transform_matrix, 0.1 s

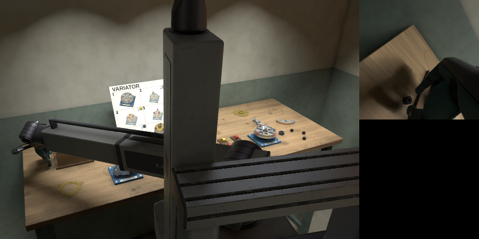R 642 606 883, 6 -25 -97, 97 22 0, 9, tips 15 28 122, 16 67 123, 6 36 86, -9 31 78, -18 32 70. Base. Camera -582 304 1674, 87 -19 -46, -20 -98 2
matrix: -0.217 0.974 0.058 0.642 0.943 0.224 -0.247 0.606 -0.254 0.001 -0.967 0.883; gripper: 0.009; thumb: 0.015 0.028 0.122; index: 0.016 0.067 0.123; middle: 0.006 0.036 0.086; ring: -0.009 0.031 0.078; little: -0.018 0.032 0.070
base: 0.000 0.000 0.000

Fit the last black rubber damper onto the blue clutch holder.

matrix: -0.217 0.974 0.059 0.641 0.943 0.225 -0.247 0.605 -0.254 0.002 -0.967 0.870; thumb: 0.015 0.029 0.122; ring: -0.009 0.031 0.077; little: -0.018 0.032 0.071
